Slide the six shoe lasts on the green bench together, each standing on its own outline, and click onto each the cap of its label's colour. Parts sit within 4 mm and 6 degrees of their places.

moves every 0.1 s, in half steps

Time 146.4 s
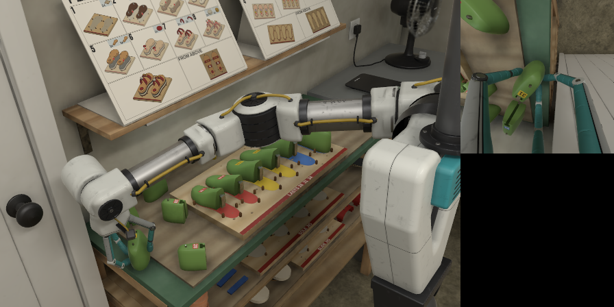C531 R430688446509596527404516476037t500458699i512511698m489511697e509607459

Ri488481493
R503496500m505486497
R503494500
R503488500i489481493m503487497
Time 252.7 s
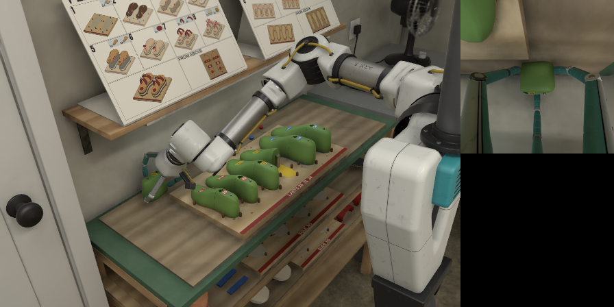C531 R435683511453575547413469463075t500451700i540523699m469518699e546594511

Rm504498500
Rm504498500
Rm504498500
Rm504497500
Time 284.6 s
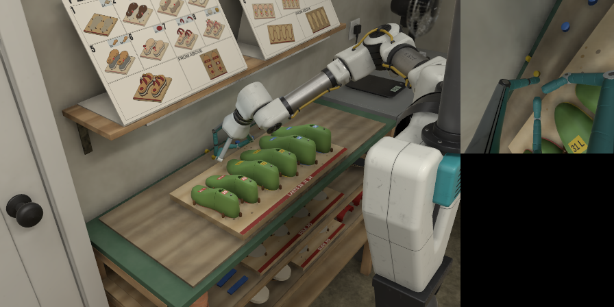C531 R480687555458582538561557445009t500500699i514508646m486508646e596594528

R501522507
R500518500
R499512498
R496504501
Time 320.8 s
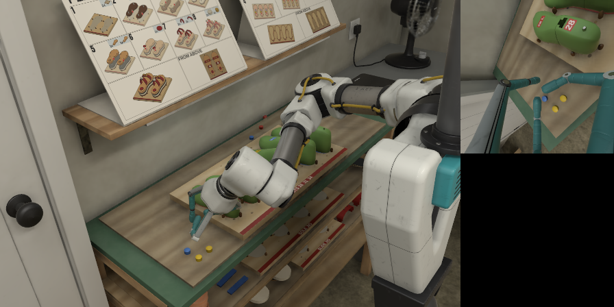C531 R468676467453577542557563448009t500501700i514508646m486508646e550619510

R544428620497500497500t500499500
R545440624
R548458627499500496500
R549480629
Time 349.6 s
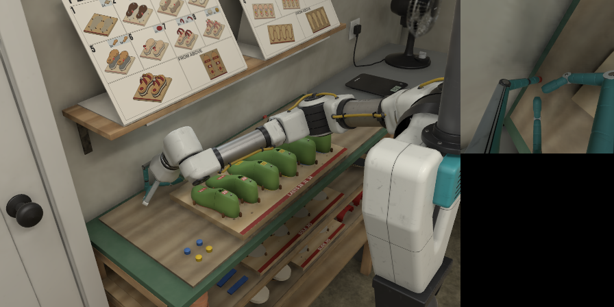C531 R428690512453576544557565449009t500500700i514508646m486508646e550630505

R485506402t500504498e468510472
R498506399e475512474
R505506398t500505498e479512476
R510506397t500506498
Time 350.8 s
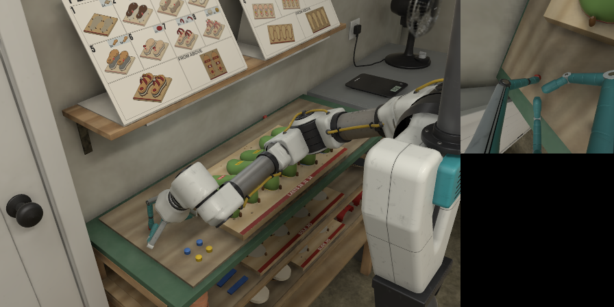C531 R440690472452576543557565449008t500500700i514508646m486508646e545638497

R574506429
R570506435
R564506443
R550506454t500507497
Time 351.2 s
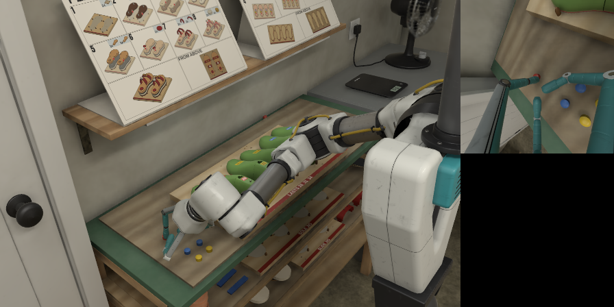C531 R450690463452576543557565449009t500499700i514508646m486508646e548642496

R535506467
R522506479
hold
hold
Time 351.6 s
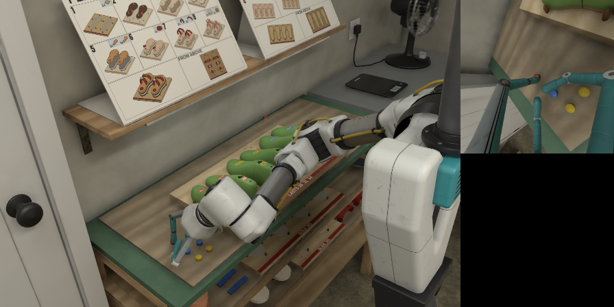C531 R455690458452576543557565449008t500500699i514508646m486508646e548643495

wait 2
R502504496
R502502496
R502498496
R503490497
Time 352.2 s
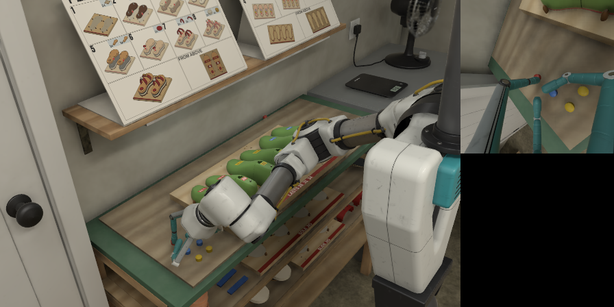C531 R455690458452576543557565449010t500502699i514508646m486508646e548643495

R508476506
R514462520t500504499
R525446545500502500500t500499501
R537436565t500495502
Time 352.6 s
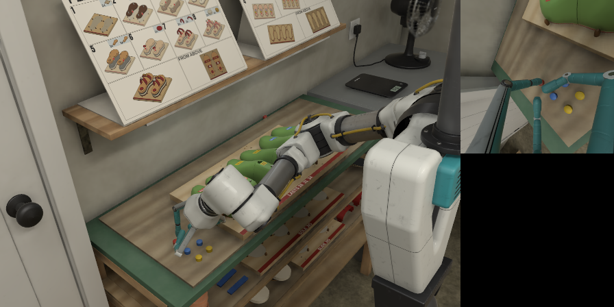C531 R457685461453577543557564449013t500506698i514508646m486508646e549641498

R548428588500502500500t500494502
R556424600500502500500
R560422607500504500500
R559422610
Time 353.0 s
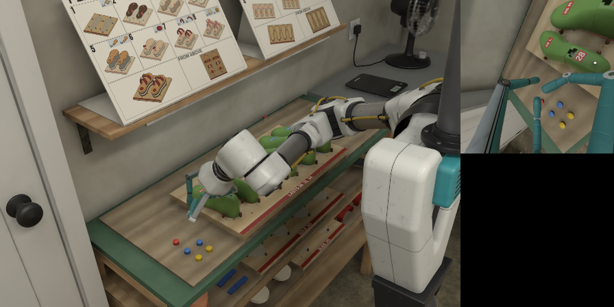C531 R466672478453577544556564448009t500500699i514508646m486508646e561634509

R559426610500504500500
R559432613
R559450615502504499500
R560468620
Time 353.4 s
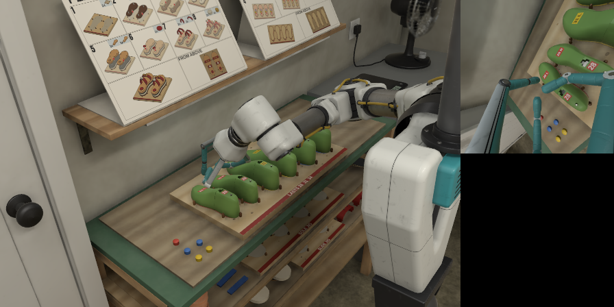C531 R476663497454577544555564447009t500500699i514508646m486508646e577627519

R559490625502504499500
R559506628
R558516629501504502500
R557522632
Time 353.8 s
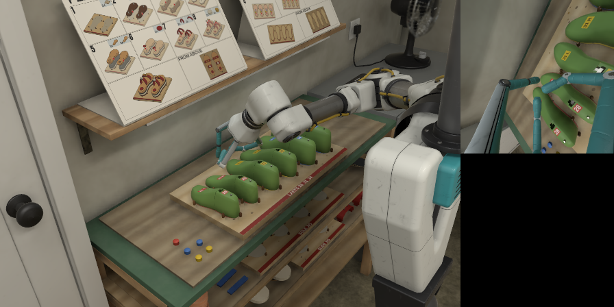C531 R485664518455577545554564446009t500500699i514508646m486508646e596622523

R557524632501504502500
R557524632
R559522631501504502500
R559522631
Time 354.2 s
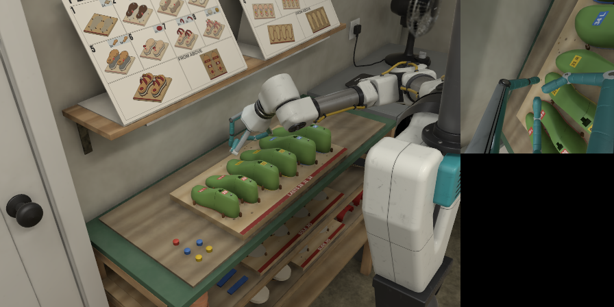C531 R494668540455577546553564445009t500500699i514508646m486508646e613619524

R559522631501504502500
R559522634
R559524634503504500500
R557524632
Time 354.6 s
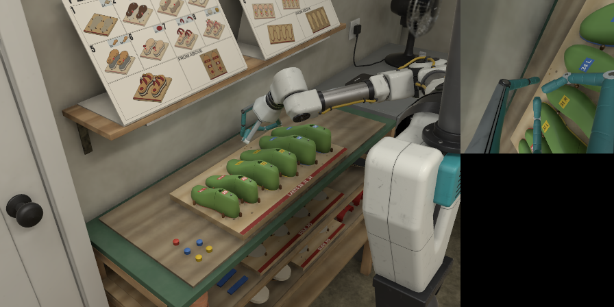C531 R503672562456576548552565444009t500500699i514508646m486508646e625615522

R559522631503502503500
R559522631503502503500
R559520634503504503500
R557522632
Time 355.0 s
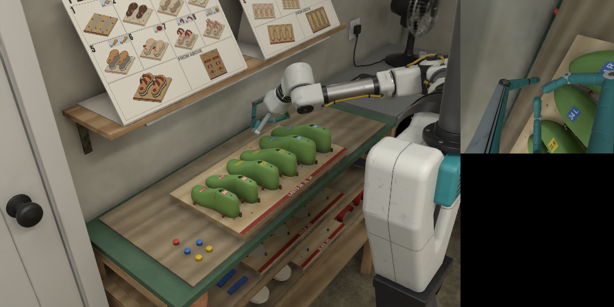C531 R512676584456575549550566444009t500500699i514508646m486508646e631613521

R557522632501504502500e500490503
R557522632
R557520632503504500500
R555520629
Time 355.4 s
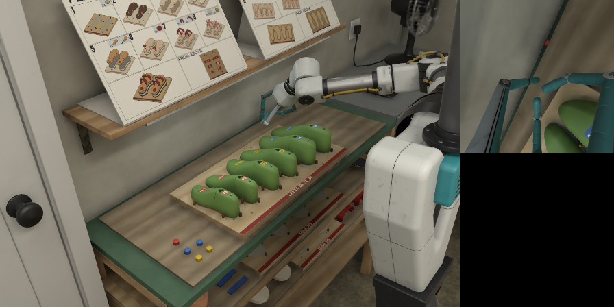C531 R521680605456575549549566443009t500500699i514508646m486508646e630612521

R547520617503504500500
R542518601
R528516570
R518510545
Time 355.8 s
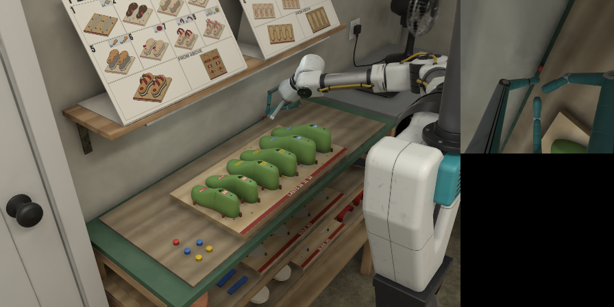C531 R527684621457575550549566443009t500500699i514508646m486508646e626613523

R508504522
hold
R501498502
hold
hold
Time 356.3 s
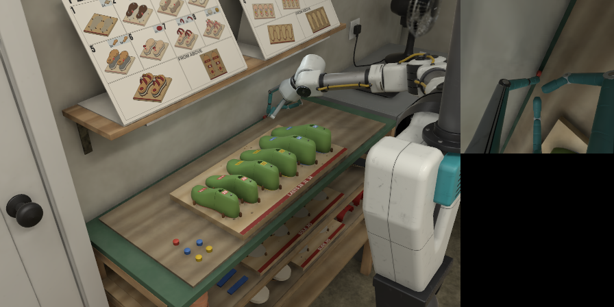C531 R527685624457575551549567443009t500500699i514508646m486508646e624613523

hold
R497498500500502500500
R494502508
R487508519
R482514528500502500500
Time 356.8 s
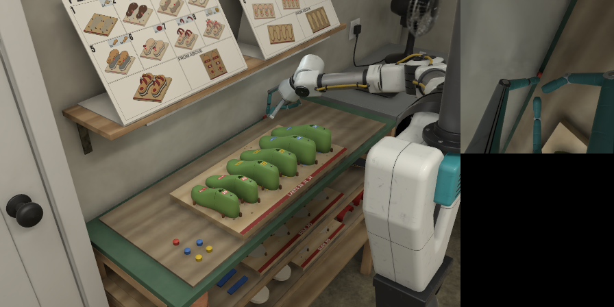C531 R527685625457575551548567443009t500500699i514508646m486508646e622614523

R479518528501502502500
R484522524
R489522515
R495522507
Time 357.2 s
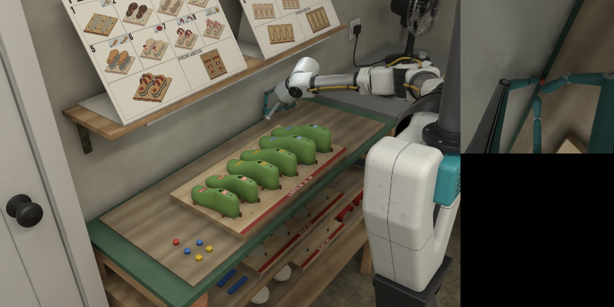C531 R524689630457574551547567443009t500500699i514508646m486508646e615617524

R498516501
R500510497
R500504494
R503502492
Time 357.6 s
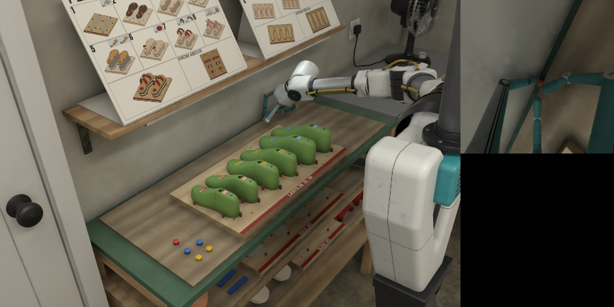C531 R524692631457574552547567443009t500500700i514508646m486508646e614618524

R505498490
R507494489
R507490489
R509488489
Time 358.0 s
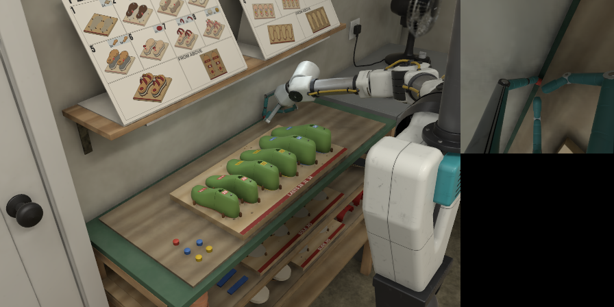C531 R524692630457574552547567443009t500499700i514508646m486508646e615618524

R509486489t500503499
R511488488
R512492487
R511496485t500504499
